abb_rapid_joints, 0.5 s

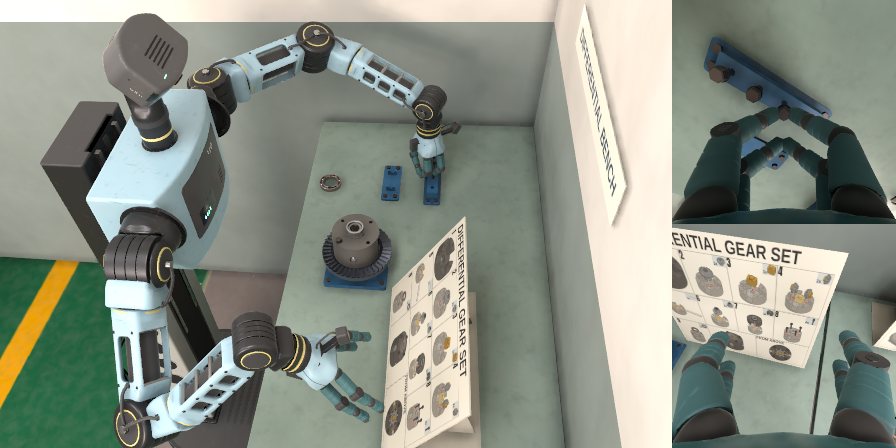R joints 1 44 25 133 -121 90 -86, 469 -339 260, 69 19 -70, 27 -96 0, 112, tips 18 -66 131, 19 65 131, -19 65 132, -19 -66 131. L joints 91 50 -113 71 -82 69 -38, 545 363 62, 0 0 -100, 53 -85 0, 7, tips 19 11 130, 19 -12 131, -19 -6 128, -19 4 128. Torso joints 726. Base. Camera 576 -836 1223, -16 64 -75, 99 14 -8
T_ROB_R: MoveAbsJ [1.0,44.2,25.3,132.7,-120.7,90.4,-86.3], vmax, fine, tool0;
T_ROB_R: g_MoveTo 111.7;
T_ROB_R: Set_thumb [18.5,-65.5,131.2];
T_ROB_R: Set_index [18.6,65.5,131.0];
T_ROB_R: Set_middle [-18.6,65.3,131.6];
T_ROB_R: Set_ring [-18.6,-65.8,131.2];
T_ROB_L: MoveAbsJ [91.0,50.5,-112.9,71.5,-82.2,69.4,-38.5], vmax, fine, tool0;
T_ROB_L: g_MoveTo 6.7;
T_ROB_L: Set_thumb [18.6,11.3,130.2];
T_ROB_L: Set_index [18.6,-11.6,130.7];
T_ROB_L: Set_middle [-18.6,-6.3,128.2];
T_ROB_L: Set_ring [-18.6,4.5,128.1];
Set_torso [726.2];
Set_base [0.0,0.0,0.0];

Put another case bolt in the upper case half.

T_ROB_R: MoveAbsJ [0.7,44.0,25.4,132.8,-120.8,90.2,-86.4], vmax, fine, tool0;
T_ROB_R: g_MoveTo 111.2;
T_ROB_R: Set_thumb [18.4,-65.7,131.2];
T_ROB_R: Set_index [18.6,65.2,130.9];
T_ROB_R: Set_middle [-18.6,65.2,131.5];
T_ROB_R: Set_ring [-18.6,-65.6,131.2];
T_ROB_L: MoveAbsJ [100.1,53.3,-112.2,78.8,-81.4,77.6,-21.0], vmax, fine, tool0;
T_ROB_L: g_MoveTo 0.0;
T_ROB_L: Set_thumb [18.6,-4.0,122.7];
T_ROB_L: Set_index [18.6,11.6,119.0];
T_ROB_L: Set_middle [-18.6,9.3,119.5];
T_ROB_L: Set_ring [-18.6,-11.1,118.8];
Set_torso [727.1];
Set_base [0.0,-0.1,0.0];
